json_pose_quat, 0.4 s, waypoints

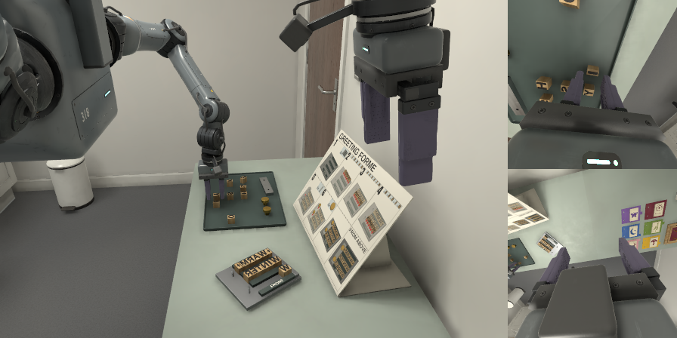R 512 -358 532, 15 -1 -99, -1 -100 1, 94. L 268 392 47, 0 0 -100, -100 -2 0, 34. Base. Camera 348 -714 697, 4 89 -45, 100 -6 -2
{"right": {"position": [0.512, -0.358, 0.532], "rotation": [0.006, 0.997, -0.004, 0.073], "gripper": 0.094}, "left": {"position": [0.268, 0.392, 0.047], "rotation": [0.000, 0.714, -0.700, 0.002], "gripper": 0.034}, "base": [0.000, 0.000, 0.000]}

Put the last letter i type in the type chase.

{"right": {"position": [0.512, -0.359, 0.533]}, "left": {"position": [0.270, 0.392, 0.046], "rotation": [0.000, 0.717, -0.697, 0.002]}}
